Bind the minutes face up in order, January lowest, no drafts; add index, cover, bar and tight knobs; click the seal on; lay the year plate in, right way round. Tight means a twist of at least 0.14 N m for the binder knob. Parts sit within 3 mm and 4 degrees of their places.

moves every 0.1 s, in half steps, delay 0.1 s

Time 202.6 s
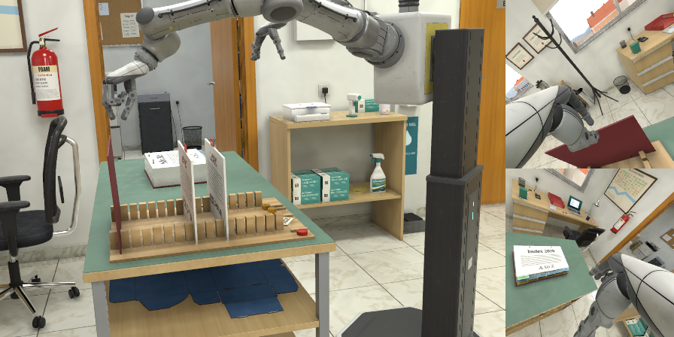C513 R513508765500600500419500558104t509490633i525612635m507613635r489613631e584466821 L409538609489599495591512540004t516464634i517435635m507452581r489457571e520468600

L504528433497524512500
L509524455497518512500
L509516477499512509500
L506508495
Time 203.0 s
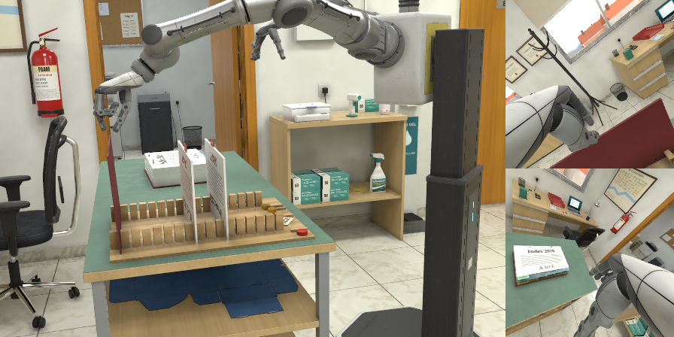C513 R513508765500600500419500558104t509490633i525612635m507613635r489613631e584466821 L408544593481598494595520525004t516464634i517435635m507452581r489457571e524471595

hold
hold
hold
hold
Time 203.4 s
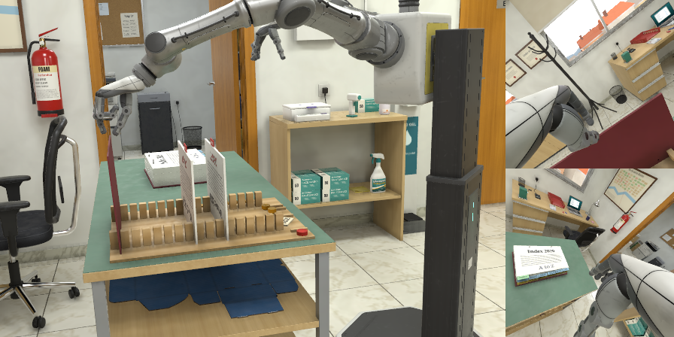C513 R513508765500600500419500558104t509490633i525612635m507613635r489613631e584466821 L408545592480598495595521523004t516464634i517435635m507452581r489457571e525471594

L506496502
L507496504
hold
hold
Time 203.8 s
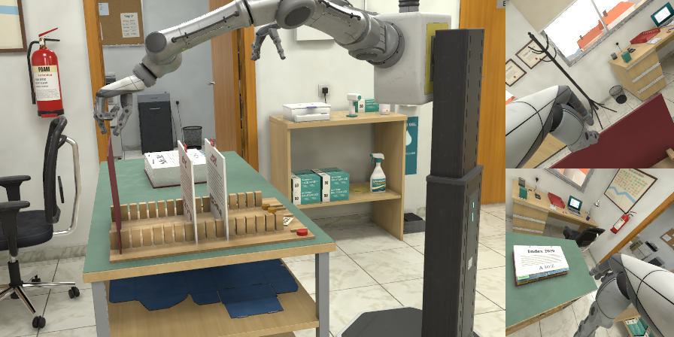C513 R513508765500600500419500558104t509490633i525612635m507613635r489613631e584466821 L408545592479598495595521523004t516464634i517435635m507452581r489457571e525471594

hold
L501522503
L499544502
L499548502
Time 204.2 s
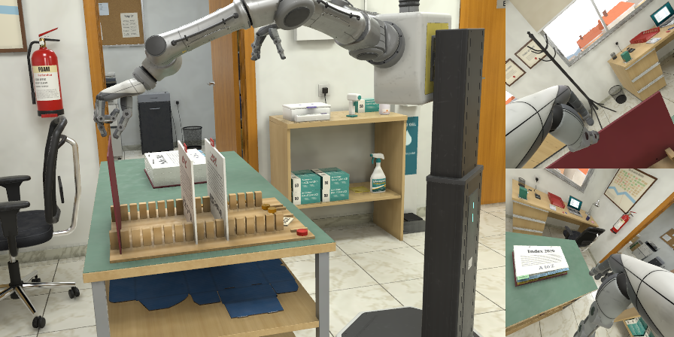C513 R513508765500600500419500558104t509490633i525612635m507613635r489613631e584466821 L408548593480598495595521522004t516464634i517435635m507452581r489457571e524472595

L502538501
L504524501
L506510502t500499500i500501500
L508502503500500500500t501495500i501505500
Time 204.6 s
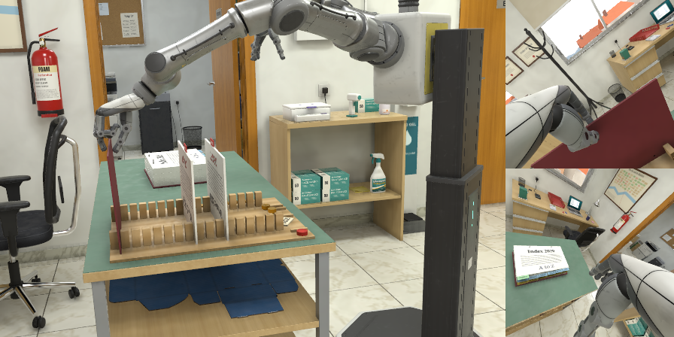C513 R513508765500600500419500558104t509490633i525612635m507613635r489613631e584466821 L407556592480598495595521523004t516464634i517435635m507452581r489457571e521474597

hold
L503498502t501496500i501505500
Lt500496500i500505500
Lt500496500i500505500
